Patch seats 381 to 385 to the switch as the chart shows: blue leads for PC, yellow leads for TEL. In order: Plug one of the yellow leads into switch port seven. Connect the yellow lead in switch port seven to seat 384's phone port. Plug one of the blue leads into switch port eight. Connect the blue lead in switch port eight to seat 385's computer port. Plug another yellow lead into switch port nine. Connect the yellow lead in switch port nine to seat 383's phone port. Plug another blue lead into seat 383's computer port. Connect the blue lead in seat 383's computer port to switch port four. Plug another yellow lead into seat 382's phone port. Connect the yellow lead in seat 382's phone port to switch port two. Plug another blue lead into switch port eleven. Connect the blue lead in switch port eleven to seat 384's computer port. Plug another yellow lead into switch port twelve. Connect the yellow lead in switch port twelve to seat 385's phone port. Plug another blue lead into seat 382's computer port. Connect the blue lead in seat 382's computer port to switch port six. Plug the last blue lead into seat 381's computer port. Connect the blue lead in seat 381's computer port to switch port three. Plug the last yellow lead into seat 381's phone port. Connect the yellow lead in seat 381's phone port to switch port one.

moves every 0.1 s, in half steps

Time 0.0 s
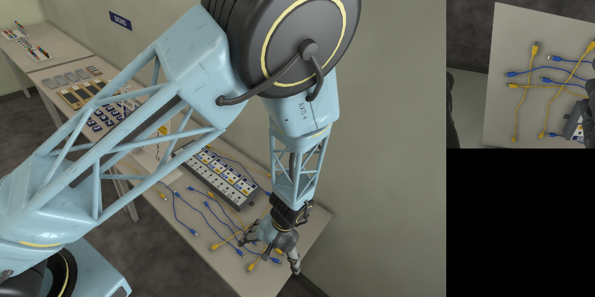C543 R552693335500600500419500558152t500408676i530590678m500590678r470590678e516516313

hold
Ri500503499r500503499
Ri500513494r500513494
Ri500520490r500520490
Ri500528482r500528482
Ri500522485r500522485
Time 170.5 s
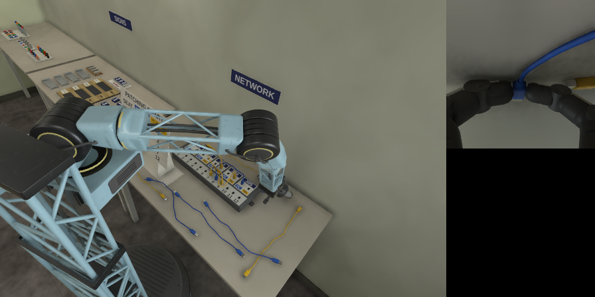C543 R596759453542572556427489568011t500480658i530623659m500515660r470620661e533607375

R498508496506498490500r500501499e500518496
Re500504512
hold
Rr500503497
R499508497i500498501
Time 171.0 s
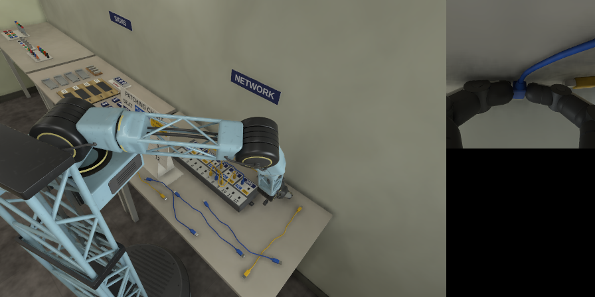C543 R596759453543568559427488567011t500480658i530624658m500515660r470618663e533609372

R499496497t500504498i500498502m500494497
R498472499t500509495i500495504m500485492r500502499
R498444496495506504500t500514492i500494505m500477486r500499501
R490420494491516523500t500515492i500492506m500477486r500496503
R478408490488526540500t500514492i500494504m500479486r500493505
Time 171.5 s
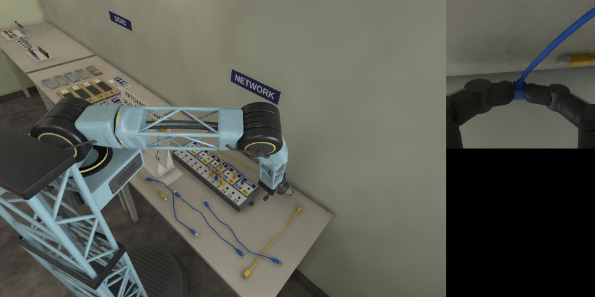C543 R595749452542572555431486571008t500481657i530614666m500513659r470617664e532596374

R466406487486530548500t500515491i500496503m500477485r500493505
R453408489483530548500i500499501r500493504
R442410489484528546500r500493504
R432410493484526544500r500494504
R429414491485526542500r500492504
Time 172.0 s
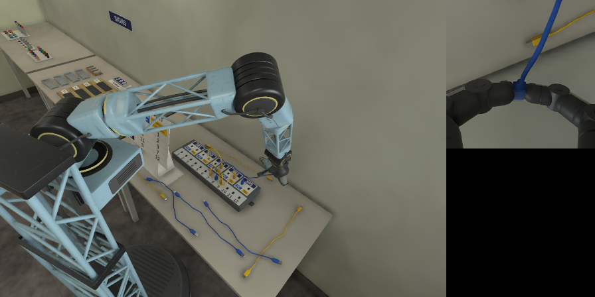C543 R582726449521591536460474588008t500482657i530608670m500513659r470606671e525566376

R425418498486524540500
R420422498487524539500i500499500r500496502
R417426503488526537500r500496502
R413430510489528538500i500499500r500495502
R411436518491528539500i500495503r500496501
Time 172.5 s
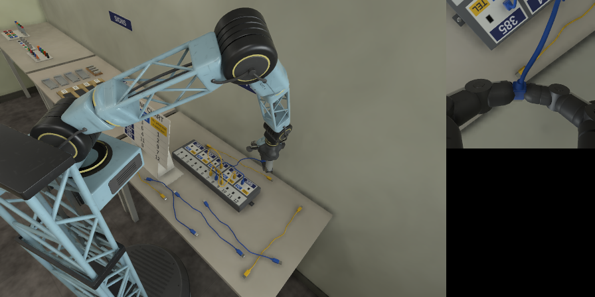C543 R561706449498597524490475596008t500482657i530607670m500513659r470597675e516547379

R412440523492530537500i500493504r500497501
R412448532492534537500
R412456544495536536500
R414468556498538538500i500497501
R421480567501542538500
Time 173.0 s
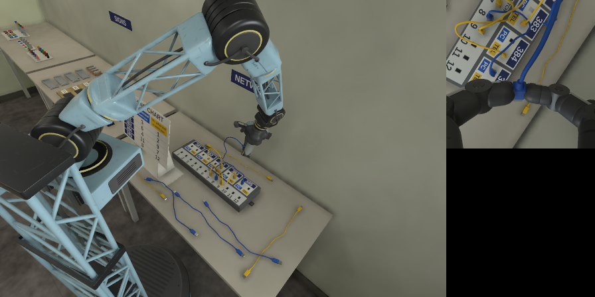C543 R538693459475594525526482595008t500482657i530600674m500513659r470594676e511539383

R430494577501546538500
R442510584501548533500i500497501
R450522586501548533500
R456528583503548534500
R458534580503548534500
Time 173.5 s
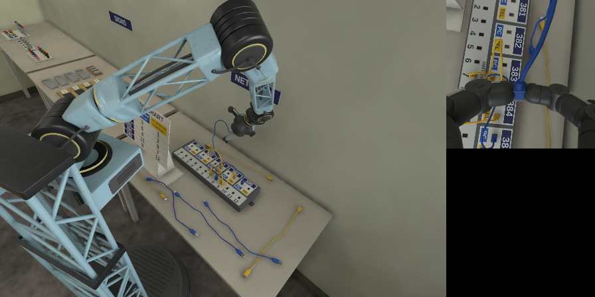C543 R523696481461584539566496575008t500482657i530596676m500513659r470594676e516548389

R459540574502546536500
R459552566503540539500e540586512
R461570551505534540500e540600519
R464582523510520534500e540610503
R466580483520498521500e541618461
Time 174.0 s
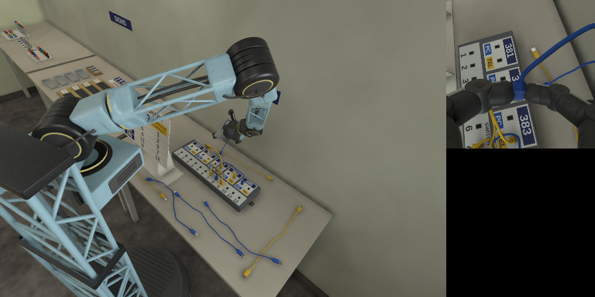C543 R512711496451568554583519552008t500482657i530596676m500513659r470594676e525570393

R473568452529482505500e536608431
R481554433531472490500e525582426
R486560441523472484500e516568445
R491582467512484488500
R496596491t500516491i500499501m500475484
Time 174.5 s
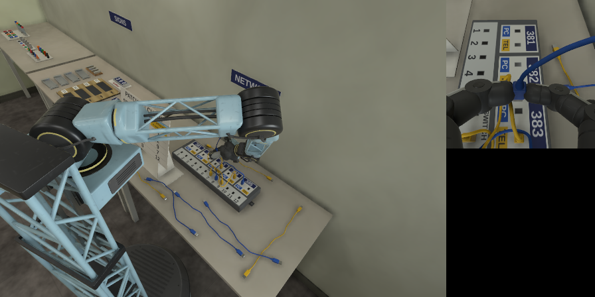C543 R507728483443559557572503569008t500482657i530596676m500513659r470594676e532593380

R500584500
R501556498
R502526497
R501506498
hold
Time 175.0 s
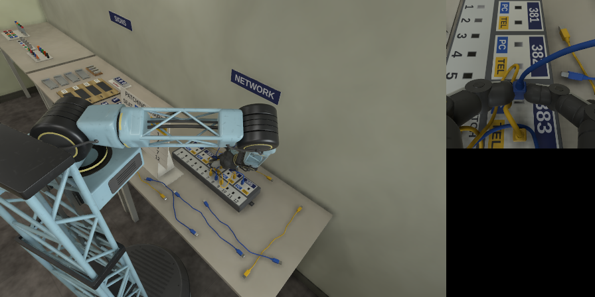C543 R507741483443559557572503569008t500482657i530595677m500513659r470594676e533604381

hold
hold
R503506499509500505500
R503512499516500509500
R504512498512502507500
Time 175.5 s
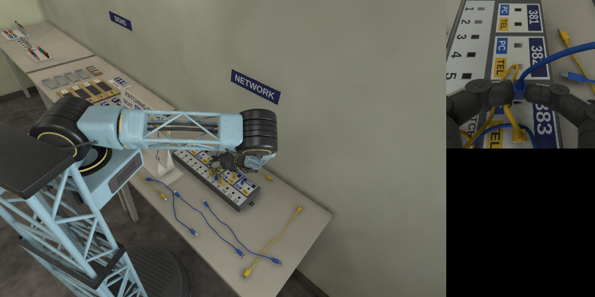C543 R507742483441555559572503569008t500482657i530595677m500513659r470594676e533608379

R500510500
R496512502
R495514501
R498514499
R499512497
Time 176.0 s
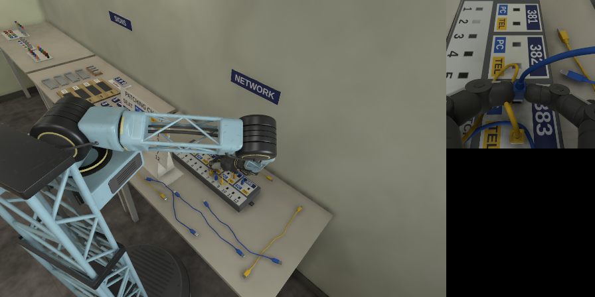C543 R508744484440553560572503569008t500482657i530595677m500513659r470594676e533611379

R498510496505500499500
hold
hold
hold
R497510498
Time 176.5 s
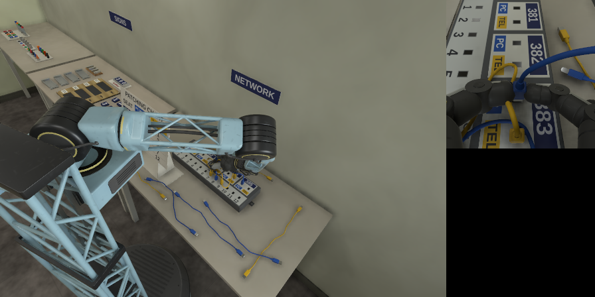C543 R508744484440554559572503569008t500482657i530595677m500513659r470594676e533611380

R497512498
R497512498
hold
hold
hold
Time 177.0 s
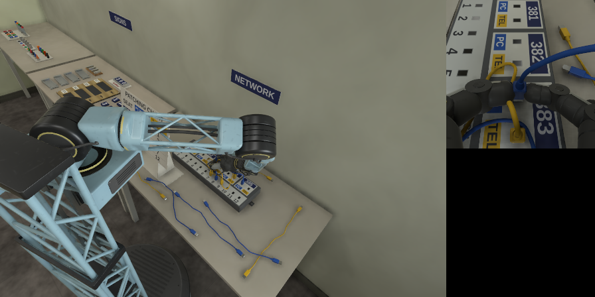C543 R507745484441554559572503569008t500482657i530595677m500513659r470594676e533611380

hold
hold
hold
hold
hold
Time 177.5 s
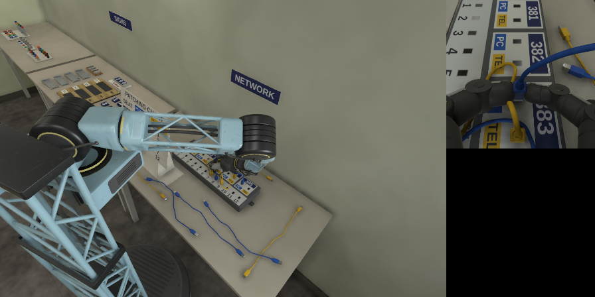C543 R507745484441554559572503569008t500482657i530595677m500513659r470594676e533611380

R498508499
hold
R498512499
R498518499
R497520501
R497522501
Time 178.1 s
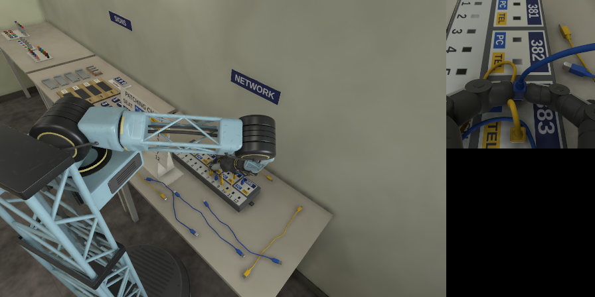C543 R507746484441555559572504569008t500482657i530595677m500513659r470594676e533612380

R497524501
R497524501
R497524501
hold
hold
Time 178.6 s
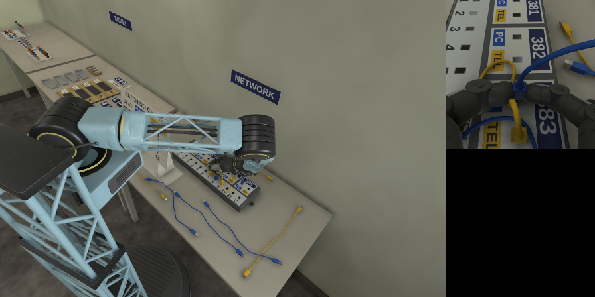C543 R507747484442556559573504568008t500482657i530595677m500513659r470594676e533612381

hold
R496524502
R496526502
R496526502
hold
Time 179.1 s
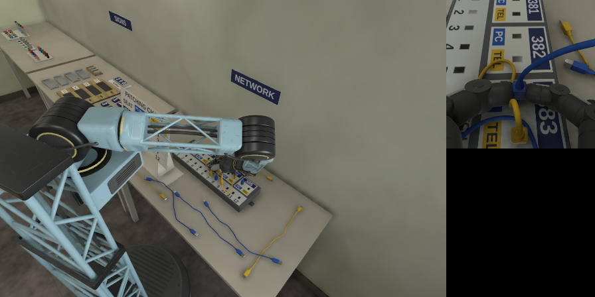C543 R507747484442556559573503568008t500482657i530595677m500513659r470594676e533612381

R498524503
hold
hold
R499516502
R499508502
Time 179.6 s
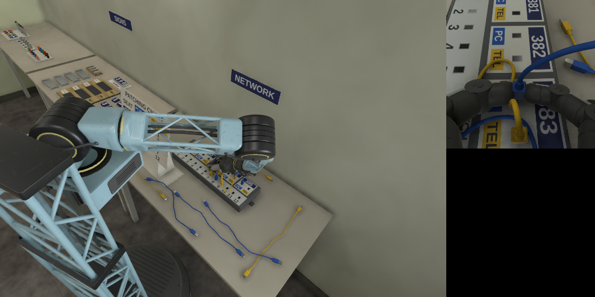C543 R507747484442557559573503568008t500482657i530595677m500513659r470594676e533612381

R500502500
R500496500
R500496500
hold
hold
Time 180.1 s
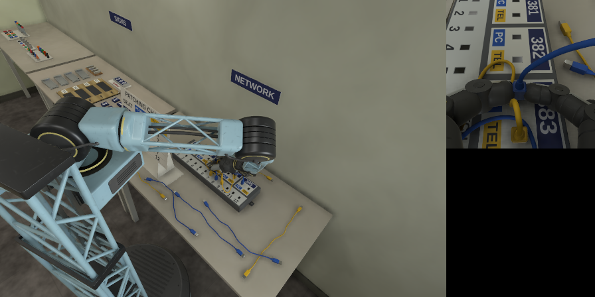C543 R507747484442555560573503568008t500482657i530595677m500513659r470594676e533612380

R500502500
R500506500t500512493i500506496m500481488r500507497
Rt500503498i500516491m500495496r500517491
Rt500495500i500527483m500507500r500526484
Rt500494501i500523485m500509501
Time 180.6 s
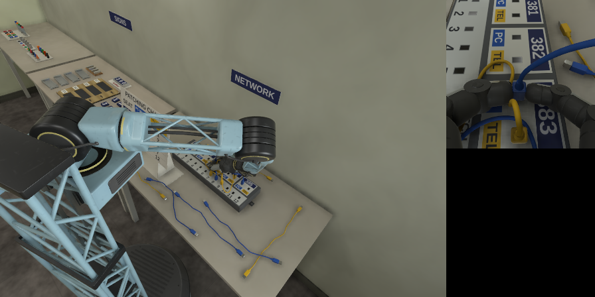C543 R507747484442555560573503568013t500480657i530615665m500516659r470614666e533613379

R501506498t500494501i500515489m500509501r500515489
Rt500495501m500505501r500507494
Rm500501500
Rt500496501i500502498r500502498
Rt500496501
Rt500495501m500501500
R501500494t500491501i500503497m500505500
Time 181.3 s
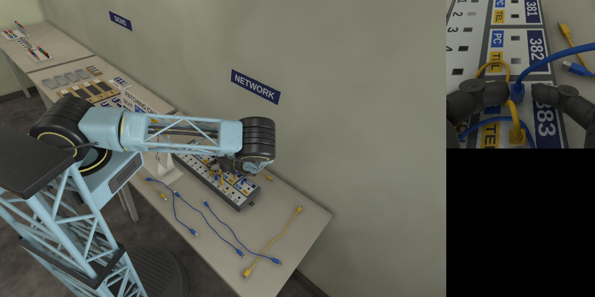C543 R507747484442555560573502568023t500476658i530622659m500522660r470623659e533613379

R501492494t500486500m500508500r500503497
R501480494508496502500t500482500m500510500
R501468494508496502500t500478503m500511503
R501458491506498501500t500476510m500512509
R500458496t500477513m500512513
